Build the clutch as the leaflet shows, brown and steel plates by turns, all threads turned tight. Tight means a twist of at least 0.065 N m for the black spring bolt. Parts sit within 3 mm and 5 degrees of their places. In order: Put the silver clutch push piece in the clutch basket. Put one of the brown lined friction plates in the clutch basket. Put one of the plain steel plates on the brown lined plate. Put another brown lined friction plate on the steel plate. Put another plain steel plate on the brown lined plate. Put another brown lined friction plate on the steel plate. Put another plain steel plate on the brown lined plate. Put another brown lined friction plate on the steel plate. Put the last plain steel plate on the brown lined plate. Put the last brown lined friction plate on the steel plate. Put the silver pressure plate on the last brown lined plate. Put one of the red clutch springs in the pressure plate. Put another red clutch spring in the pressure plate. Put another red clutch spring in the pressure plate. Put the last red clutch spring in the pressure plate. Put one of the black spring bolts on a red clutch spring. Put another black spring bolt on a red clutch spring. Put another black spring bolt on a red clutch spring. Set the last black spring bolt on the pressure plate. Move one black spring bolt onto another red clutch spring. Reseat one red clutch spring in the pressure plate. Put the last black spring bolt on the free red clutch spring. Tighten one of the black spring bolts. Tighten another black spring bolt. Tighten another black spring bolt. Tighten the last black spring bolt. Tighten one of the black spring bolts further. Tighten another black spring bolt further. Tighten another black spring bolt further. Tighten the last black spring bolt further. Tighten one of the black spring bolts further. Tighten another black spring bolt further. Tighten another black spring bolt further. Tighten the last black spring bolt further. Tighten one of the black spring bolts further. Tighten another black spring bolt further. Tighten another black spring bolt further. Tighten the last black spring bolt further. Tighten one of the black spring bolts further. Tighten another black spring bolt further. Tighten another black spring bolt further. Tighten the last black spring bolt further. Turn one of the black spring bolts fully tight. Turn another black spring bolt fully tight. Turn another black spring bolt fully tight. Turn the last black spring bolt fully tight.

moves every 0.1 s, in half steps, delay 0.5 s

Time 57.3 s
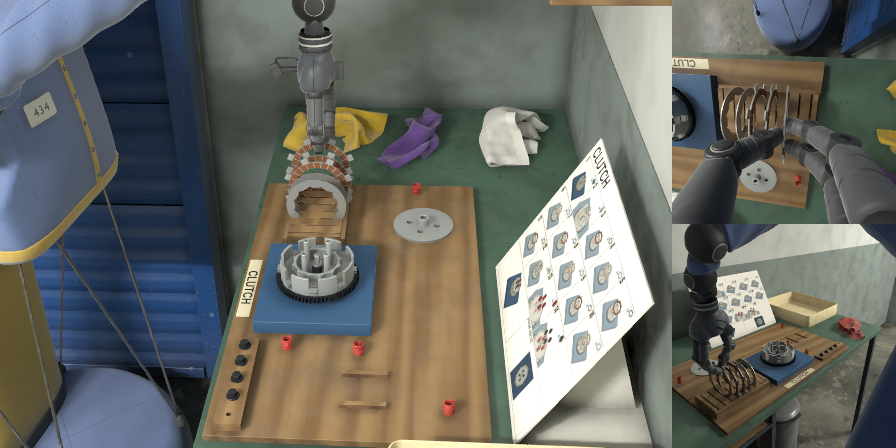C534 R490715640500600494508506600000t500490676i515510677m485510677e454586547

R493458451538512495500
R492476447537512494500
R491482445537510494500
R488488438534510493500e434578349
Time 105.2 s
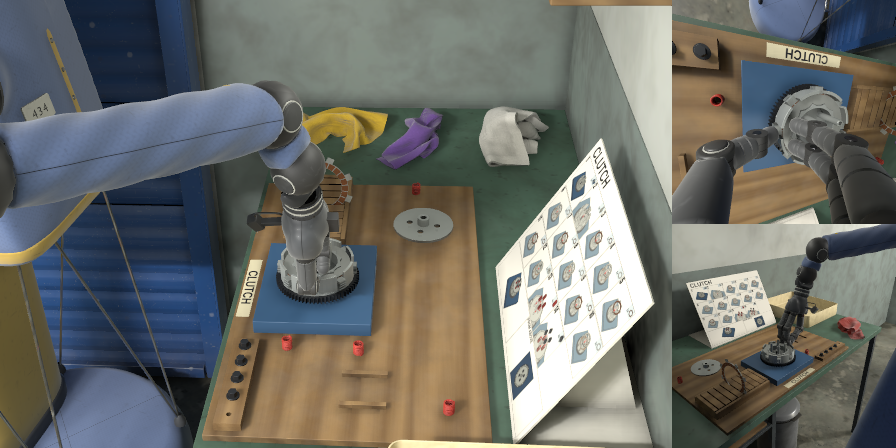C534 R488729553502594534507466594012t500482677i515516678m485516678e404622456

hold
R498496501
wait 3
R498478504497500500500
R499454508496500501500
R498422521494500499500e501454519
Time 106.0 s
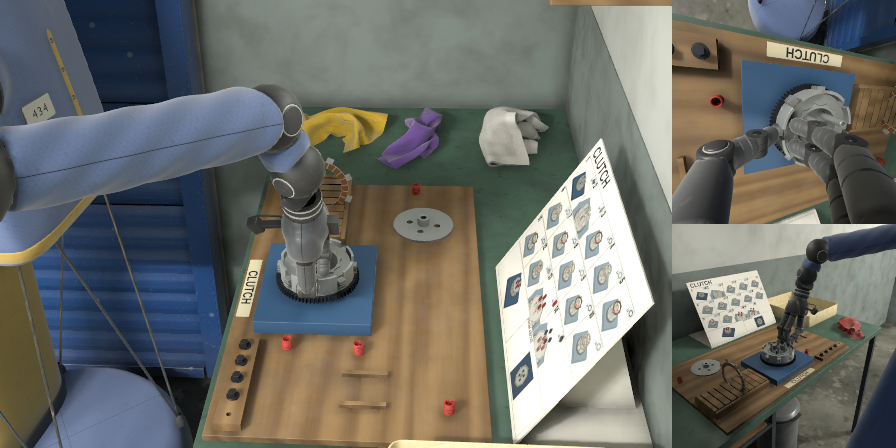C534 R488730553502594534507466594012t500482677i515516678m485516678e404622455

R496406539496500501500e504440527
R493414573500500500500
R490440605507500500500
R490460622508500501500
R492468625e558480548
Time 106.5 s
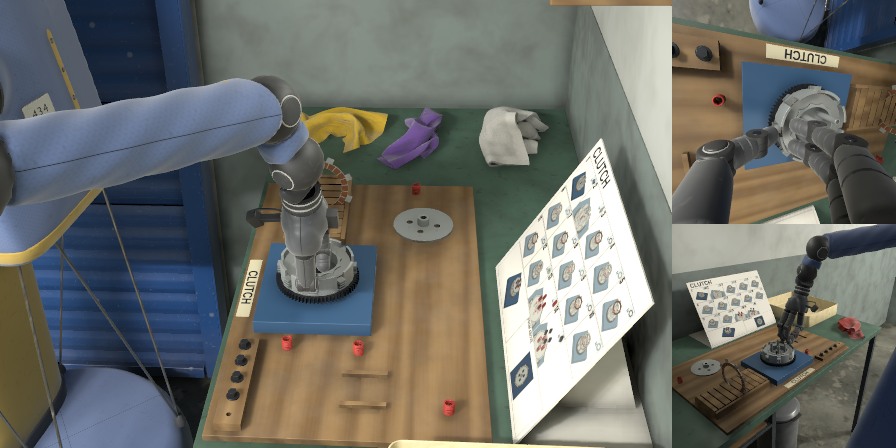C534 R488724553503595533507467594012t500482677i515516678m485516678e403617457

R496476630496498501500e576462574
R498482633487498499500e592458597
R500492622481500501500e598468609
R502498608477500502500
